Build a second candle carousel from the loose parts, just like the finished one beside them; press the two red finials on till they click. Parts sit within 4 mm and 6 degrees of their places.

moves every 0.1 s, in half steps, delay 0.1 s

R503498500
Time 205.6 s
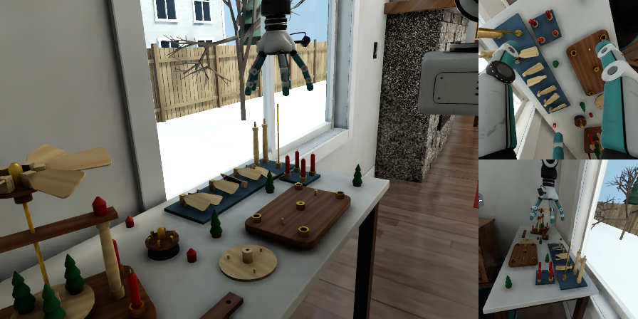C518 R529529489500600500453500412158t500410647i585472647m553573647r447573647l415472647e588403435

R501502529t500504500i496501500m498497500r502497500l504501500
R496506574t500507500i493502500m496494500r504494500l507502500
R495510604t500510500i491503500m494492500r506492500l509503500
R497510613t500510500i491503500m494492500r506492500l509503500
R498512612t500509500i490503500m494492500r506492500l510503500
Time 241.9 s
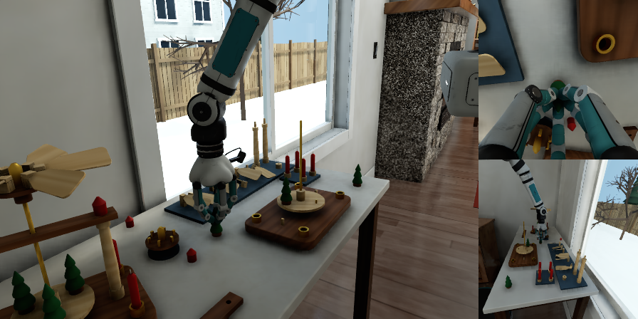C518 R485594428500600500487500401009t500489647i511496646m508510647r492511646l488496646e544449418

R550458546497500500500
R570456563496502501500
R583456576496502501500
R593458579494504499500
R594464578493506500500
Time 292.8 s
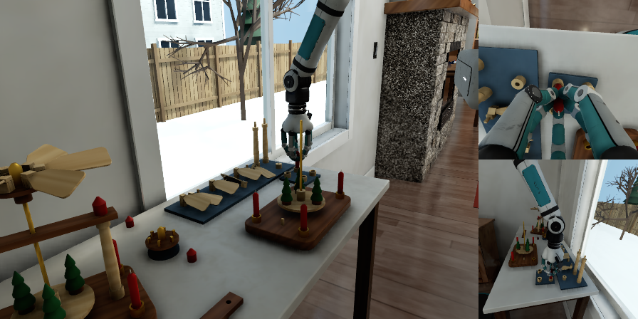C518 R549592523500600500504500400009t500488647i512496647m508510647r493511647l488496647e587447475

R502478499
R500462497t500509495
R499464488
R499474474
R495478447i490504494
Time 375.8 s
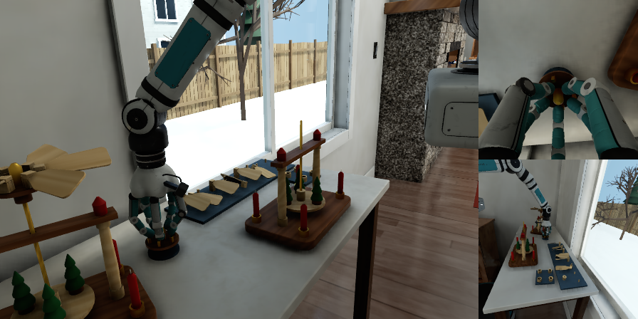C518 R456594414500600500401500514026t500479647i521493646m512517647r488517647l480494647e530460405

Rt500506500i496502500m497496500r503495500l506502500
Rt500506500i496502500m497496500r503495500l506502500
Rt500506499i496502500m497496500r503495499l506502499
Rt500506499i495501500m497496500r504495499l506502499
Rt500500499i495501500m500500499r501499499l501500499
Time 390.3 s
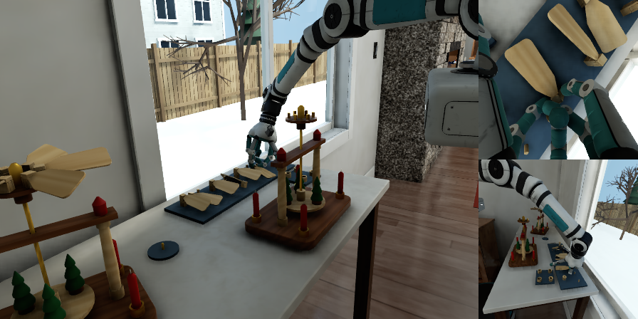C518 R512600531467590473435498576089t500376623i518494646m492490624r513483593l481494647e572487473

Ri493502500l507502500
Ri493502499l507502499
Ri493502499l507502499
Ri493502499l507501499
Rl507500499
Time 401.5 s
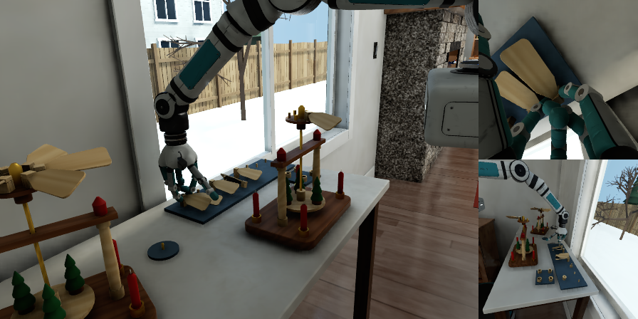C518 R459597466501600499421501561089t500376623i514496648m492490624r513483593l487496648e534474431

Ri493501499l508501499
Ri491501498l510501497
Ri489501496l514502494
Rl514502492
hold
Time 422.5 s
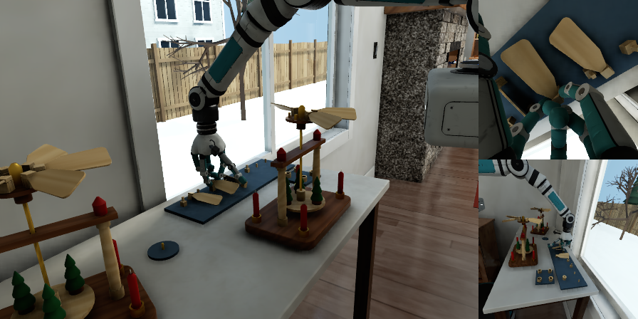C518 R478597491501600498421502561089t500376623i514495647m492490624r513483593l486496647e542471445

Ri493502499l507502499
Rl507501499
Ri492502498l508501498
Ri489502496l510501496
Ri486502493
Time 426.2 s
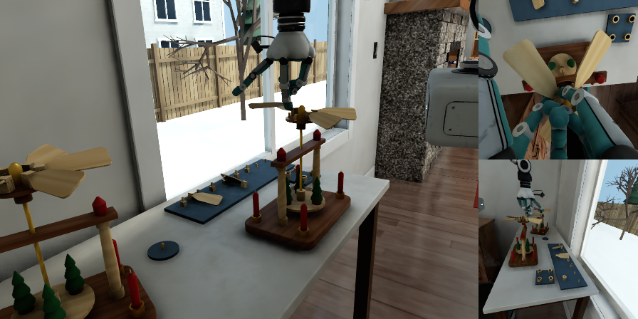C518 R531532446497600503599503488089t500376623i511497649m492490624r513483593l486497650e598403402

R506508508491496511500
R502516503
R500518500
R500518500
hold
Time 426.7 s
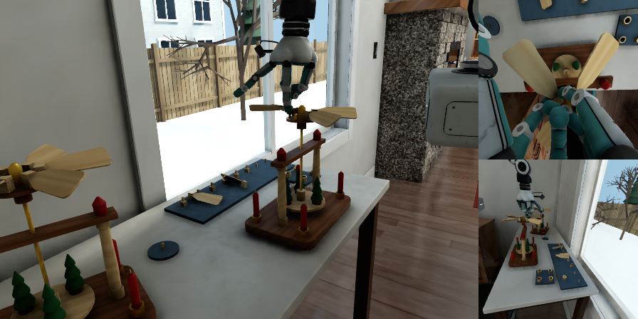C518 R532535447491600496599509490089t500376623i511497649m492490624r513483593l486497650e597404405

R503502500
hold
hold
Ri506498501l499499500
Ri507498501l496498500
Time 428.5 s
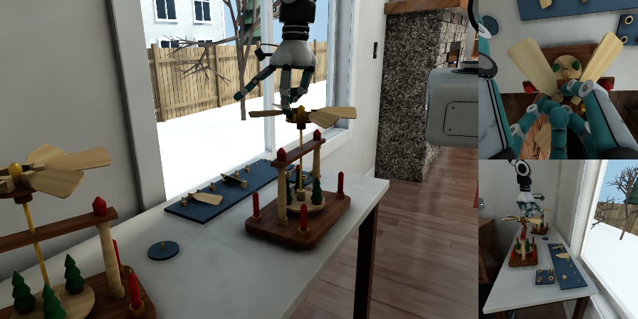C518 R532536447491600496599509490089t500376623i519494647m492490624r513483593l481494647e597404405

R483472522494506502500
R469488539491508504500
R447506567485514506500
R431522589481520508500
R431542596483522507500
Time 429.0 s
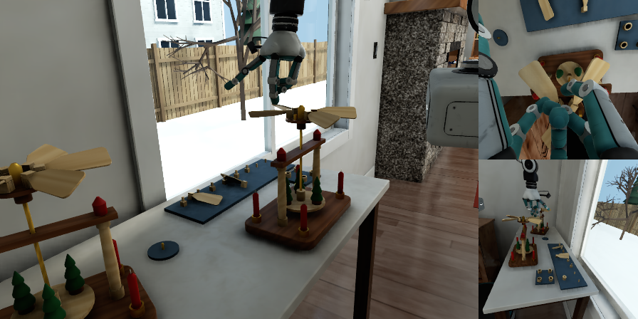C518 R524532456488599490598511483089t500376623i519494647m492490624r513483593l481494647e592406411

R441560593486524505500
R453578582490528503500
R465594572490532503500
R480606561488536501500
R491614553486536500500
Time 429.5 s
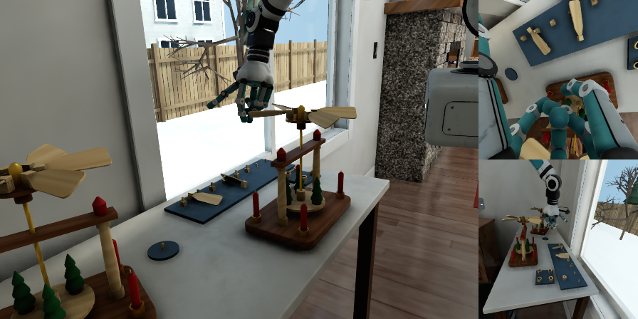C518 R508550479481596480590509458089t500376623i519494647m492490624r513483593l481494647e573423436

R496616550484530502500
R500618549484524502500
R503618549485516503500
R505608548488510504500
R504566529495506503500
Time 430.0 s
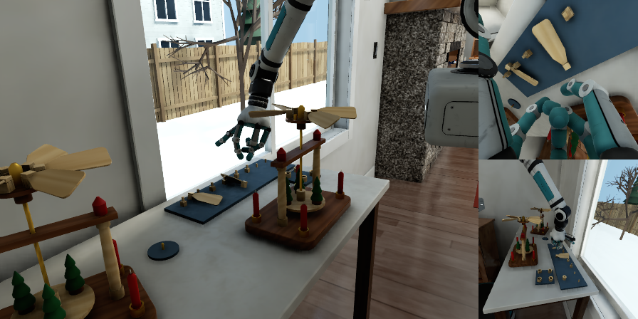C518 R506582493474592470577501436089t500376623i519494647m492490624r513483593l481494647e564450456

R503522508
hold
hold
R502496499500500500500
R500498500
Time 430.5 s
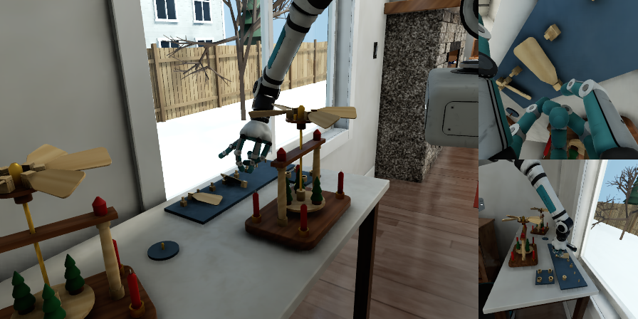C518 R506591497472591469575500434089t500376623i519494647m492490624r513483593l481494647e564459461

R497508495502500499500
R491526487505502494500
R488538484507502493500
R488536484
R495524489
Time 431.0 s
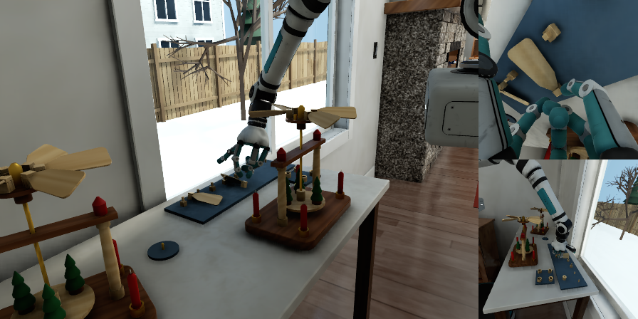C518 R504596495475593471575499433089t500376623i519494647m492490624r513483593l481494647e561462460

R499510496
hold
hold
Ri493502500l507502500
hold
Ri493502500l507502500
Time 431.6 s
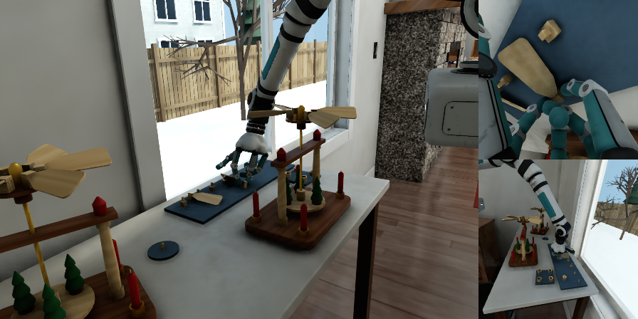C518 R504600494475593472575499433089t500376623i518494647m492490624r513483593l482494647e560464460

Ri493502499l507502499
Ri493503499l507503499
hold
Ri493502499l507502499
Ri492501498l510502497
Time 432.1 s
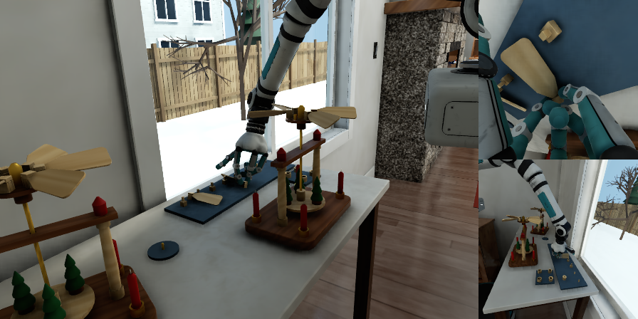C518 R503600494475593472575500433089t500376623i512497648m492490624r513483593l486497649e560464460

Ri490500497
Ri487501494
hold
hold
R500480497
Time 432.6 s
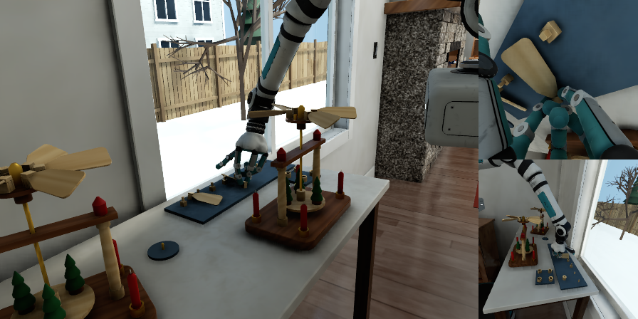C518 R504600494475593472575500433089t500376623i510498649m492490624r513483593l485497651e560464460

R500454497500498500500
R502426496502494503500
R505406489503486505500
R508390480506470508500
R509382471510456510500
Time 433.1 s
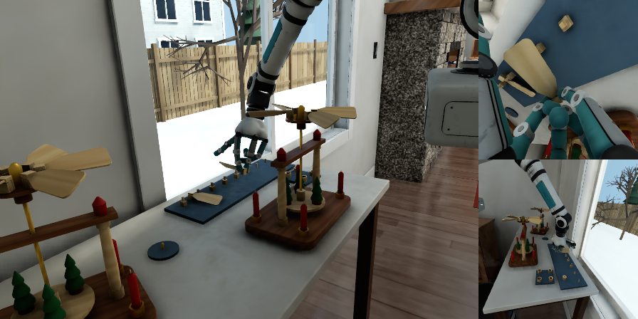C518 R504585493475593472578502437089t500376623i510498649m492490624r513483593l485497651e563452456

R512380465514444512500
R513380459516436513500
R515382452519430509500
R519388444520430503500
R527396434520436493500
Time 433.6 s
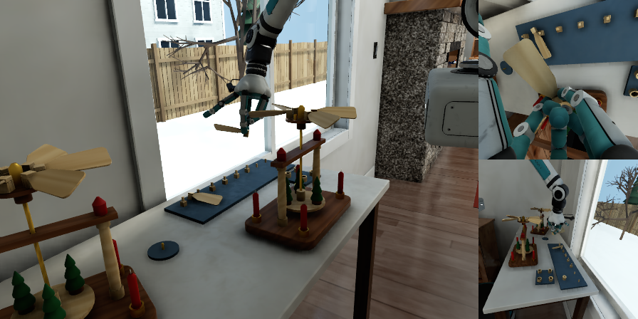C518 R507553483480594473598517488089t500376623i510498649m492490624r513483593l485497651e571428441

R537406424520440486500
R543416415521442485500
R549428411520442486500
R557448408515440487500
R560474408511438487500
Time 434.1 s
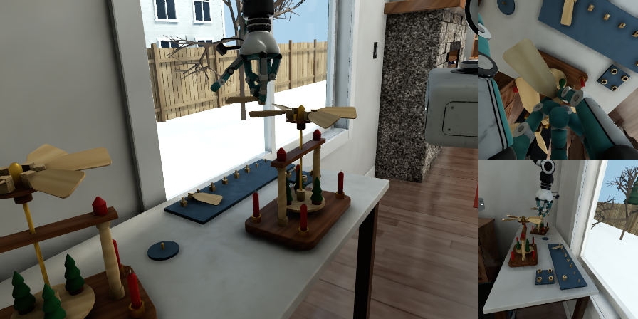C518 R518529463501599487589505546089t500376623i510498649m492490624r513483593l485497651e583410417

R562512411506438491500
R560540423501442494500
R539532455499464498500
R514510485497488500500
hold
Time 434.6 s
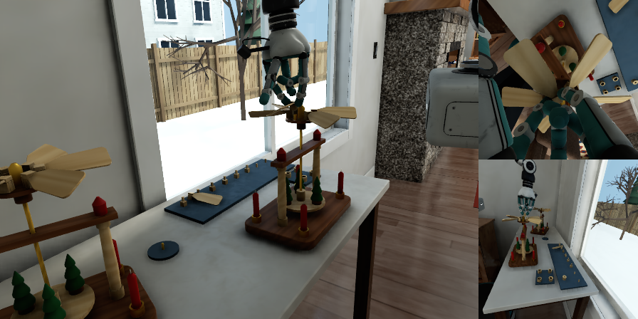C518 R533531442511599497555496584089t500376623i510498649m492490624r513483593l485497651e594404404

hold
hold
hold
R502502496494506499500
R503508490490512500500
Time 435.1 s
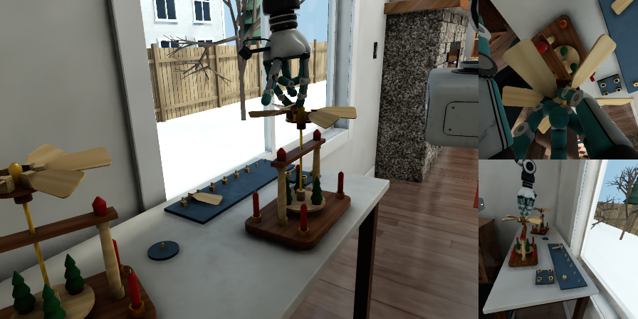C518 R533531442512599496554497584089t500376623i510498649m492490624r513483593l485497651e594404405

R504516495493510500500
R504522499497502500500
R504520499500496500500
R503514498500492500500
hold
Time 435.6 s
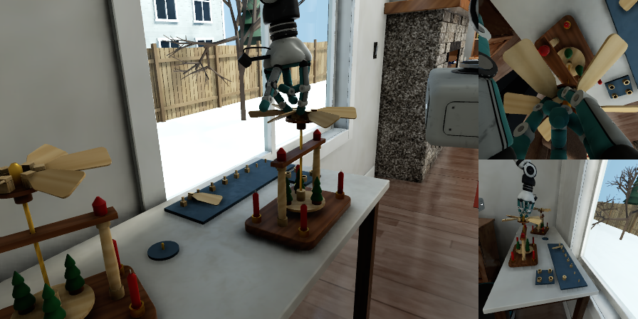C518 R533536440512599491558501582089t500376623i510498649m492490624r513483593l485497651e590406407

hold
hold
hold
Ri507498501l494495501
Rl495493501
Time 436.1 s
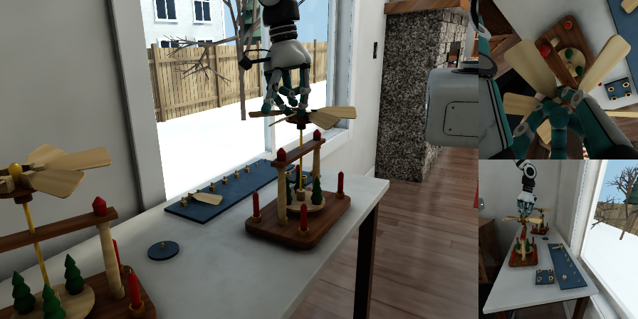C518 R533537440512599491556501583089t500376623i510498649m492490624r513483593l485497651e590406407

Ri507498501l495492501
Ri507498500l494496500
Ri505498500l493500500
Rl493501500
Ri500499499l498502499
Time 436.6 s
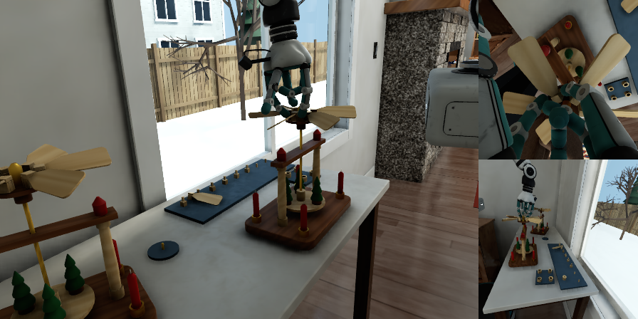C518 R533537440512599491556501583089t500376623i518495649m492490624r513483593l477490652e590406407

Ri499499498l501502498
Rl503502497
Rl503501498
Ri501500499l504501497
hold
R503496500
R501480502500498500500
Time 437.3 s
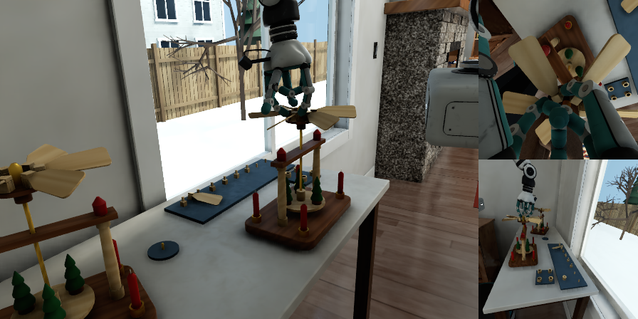C518 R533537440512599491556501583089t500376623i519494647m492490624r513483593l480493647e590406407

R498466504498496501500
R485468510498490504500
R470480519496482505500
R441486537493464510500
R415492553489448515500
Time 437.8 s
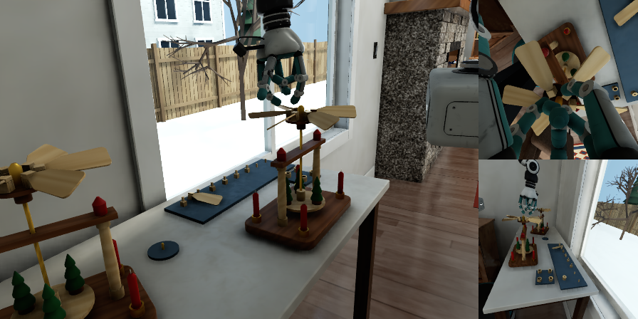C518 R528530443510599490546504589089t500376623i519494647m492490624r513483593l480494647e591405407

R404508558489440515500
R404524558489438515500
R409542555490440514500
R416556550492442513500
R424570545494446512500
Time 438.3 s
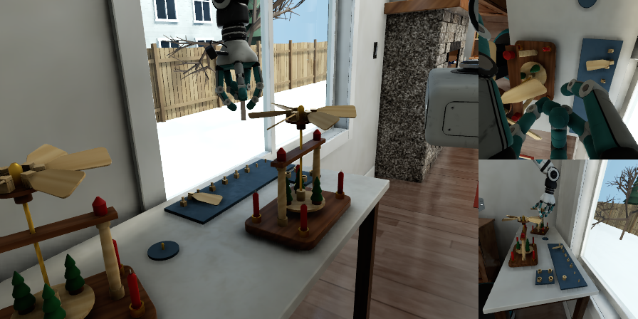C518 R501537458505598483490517598089t500376623i519494647m492490624r513483593l480494647e571417421

R427576542493450515500
R430582540494452516500
R433586538496452518500
R436588538495448521500
R438588537497444524500
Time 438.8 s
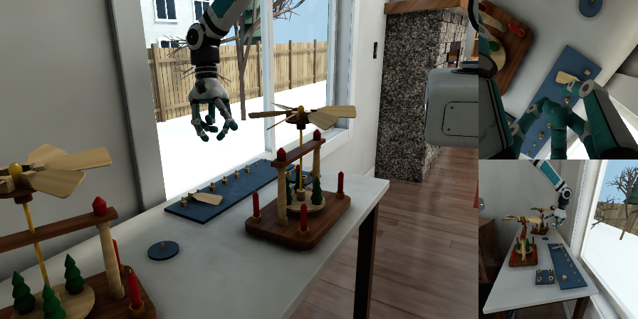C518 R482556468502598479448519583089t500376623i519494647m492490624r513483593l480494647e552439434

R444592535500442524500
R449598532503442525500
R457604526505446524500
R467600519504454519500
R484562512502474513500
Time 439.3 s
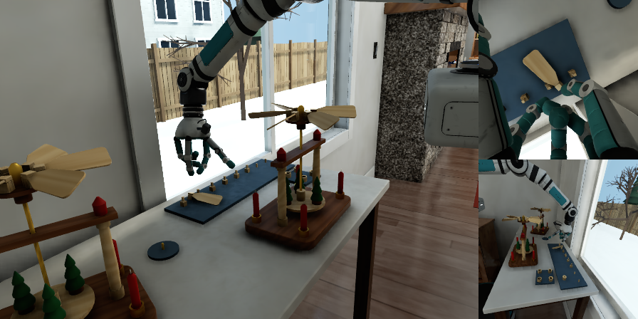C518 R466586478494597476408504539089t500376623i519494647m492490624r513483593l480494647e542468443

R497520502502492506500
hold
hold
R497518495502504499500
R491536491503506498500
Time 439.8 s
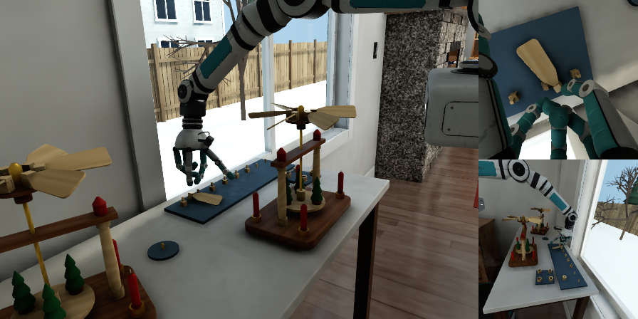C518 R464592478492597477405500533089t500376623i519494647m492490624r513483593l480494647e541476444

R493542490
R497532492
R501518494501500502500
Rl501500499
Rl501499499
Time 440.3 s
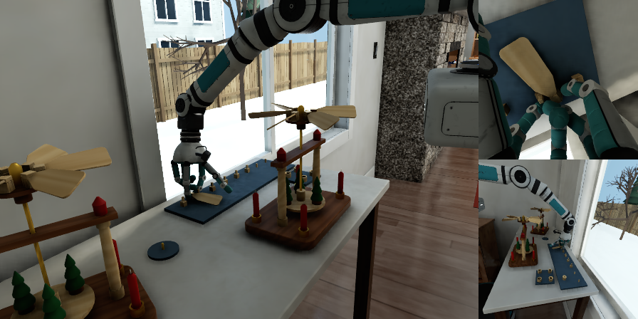C518 R462600476492597479406500535089t500376623i519494647m492490624r513483593l480494647e539483443

Rl502499499
Ri493502500l499498500
Rl507501500
Ri493502500
Ri493502500
Ri494502499
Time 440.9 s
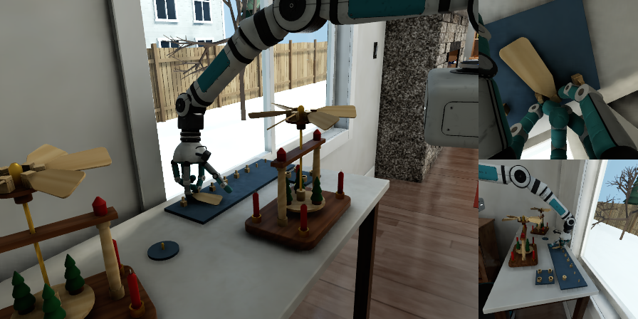C518 R462600476492597479406500535089t500376623i513496647m492490624r513483593l485495647e539483443

Ri493502499l503500499
Ri493501499
Ri492500498
Ri488500496
Ri486500493
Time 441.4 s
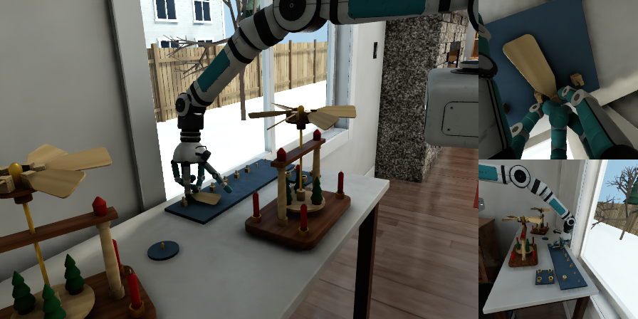C518 R462600476492597479406500535089t500376623i510498649m492490624r513483593l484495648e539483443

Ri489499494
hold
hold
R503478500
R503454500
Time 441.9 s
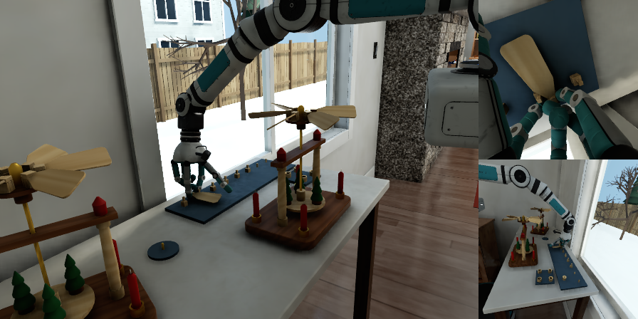C518 R463600476492597479406500535089t500376623i507497647m492490624r513483593l481495649e539483443

R512430499500494500500
R524414500503484500500
R544400500504470502500
R563394499506456501500
R575394498506446501500
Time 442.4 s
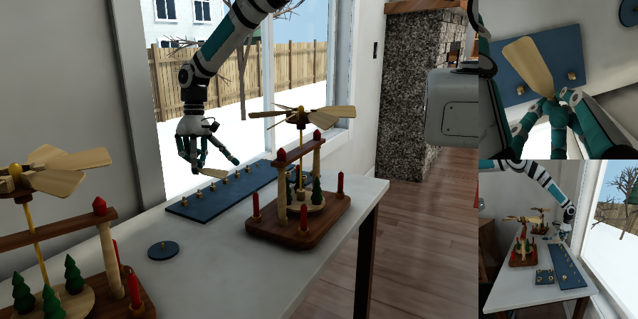C518 R469578477494598480402498518089t500376623i507497647m492490624r513483593l481495649e543463441

R582398498508438501500
R584400497510434503500
R583400495511432505500
R583400492512436504500
R586402486514440502500
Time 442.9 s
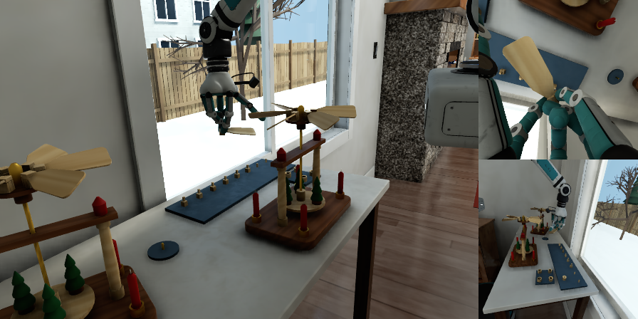C518 R491551476500599488409495460089t500376623i507496647m492490624r513483593l481495649e558434434

R589408476511448502500
R591414469510456500500
R597428460509462499500
R602446450507466495500
R605474440504472495500
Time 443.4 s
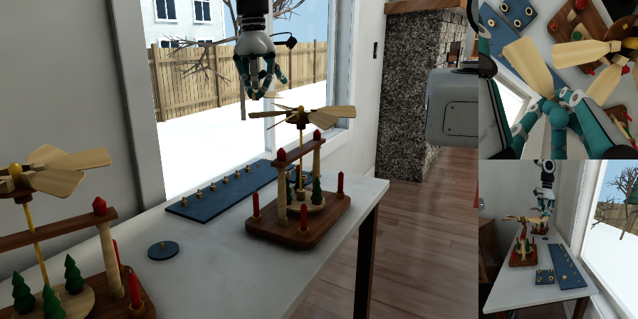C518 R516528468501600499434500425089t500376623i507496647m492490624r513483593l481495649e581411418

R603500431501478494500
R601524428501484494500
R591534431499488496500
R556522458
R520506486499498498500
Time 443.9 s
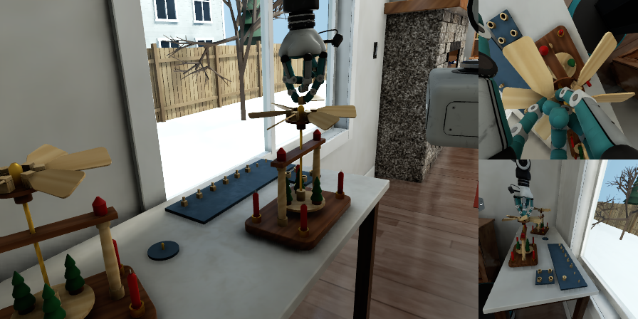C518 R542532450504600501448503415089t500376623i507497647m492490624r513483593l481495649e600403403

hold
hold
hold
hold
R503480500504500499500
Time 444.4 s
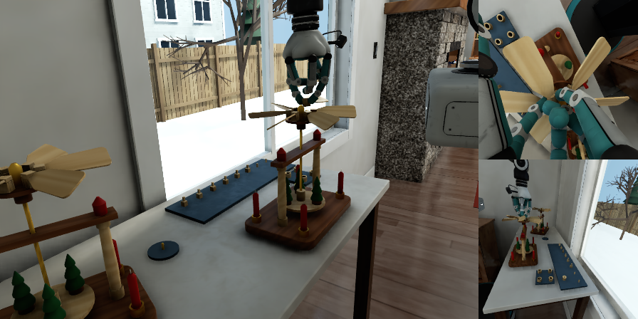C518 R543532449505600501448503414089t500376623i507496647m492490624r513483593l481495649e601403402

R502466499509502499500
R504482495517504503500
R504508495522504504500
R502522496515502504500
R502530499
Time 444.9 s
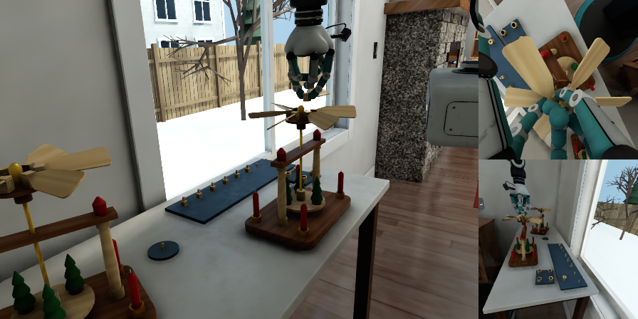C518 R543530449504599514446513417089t500376623i507496647m492490624r513483593l481495649e606402398

R502532503
R502528503
R501520502500494500500
R501512502500490500500
R501506502
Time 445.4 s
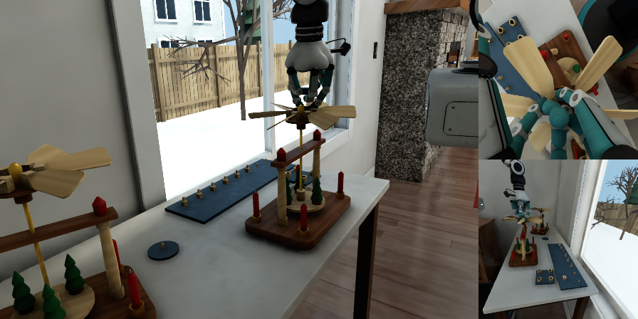C518 R543537449503599514449514415089t500376623i507496647m492490624r513483593l481495649e602403401

hold
hold
R503498500
hold
R501498502500496500500
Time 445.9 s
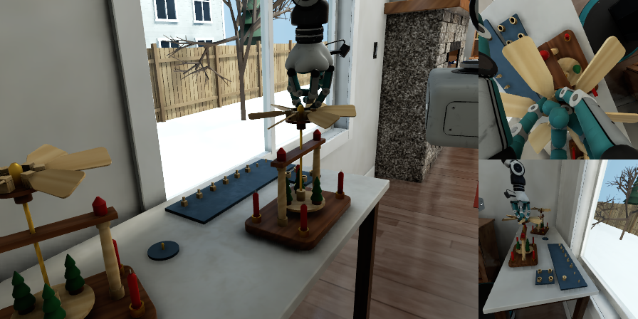C518 R543537449503599514450514415089t500376623i507496647m492490624r513483593l481495649e601403401

R501498502500494500500
R501500502500496500500
hold
hold
hold
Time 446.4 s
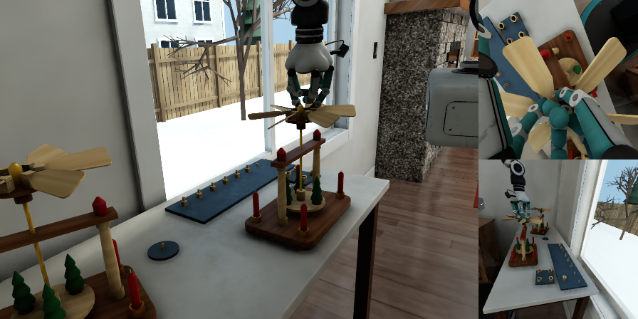C518 R543538449502599514452514413089t500376623i507496647m492490624r513483593l481495649e601403401

Ri507498501l494496500
hold
Ri507498501l494495500
Ri507498500l500499498
Ri507498501l504502498
Ri506499500
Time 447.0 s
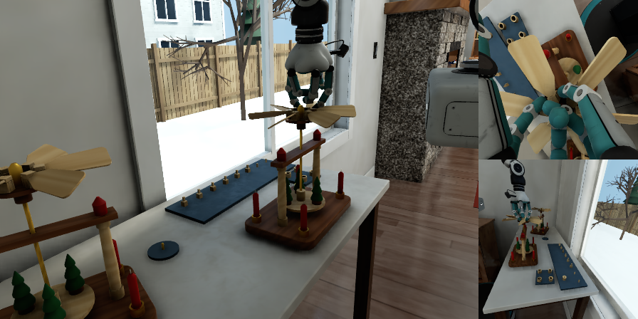C518 R543538449502599514452514413089t500376623i514494648m492490624r513483593l476490648e601403401

Ri503500499l503503499
hold
hold
R503476500
R503454500
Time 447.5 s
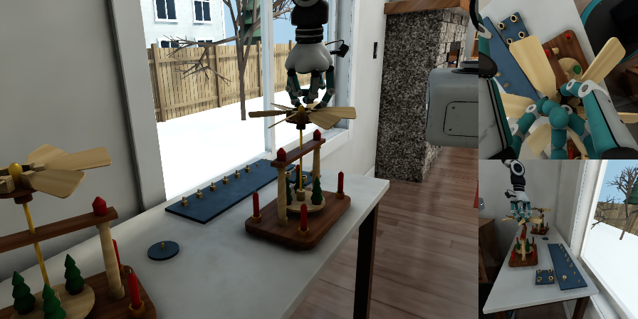C518 R543538449502599514452514413089t500376623i518494647m492490624r513483593l480494647e601403401

R503446500
R503452500
R501470502
Ri501500500
hold
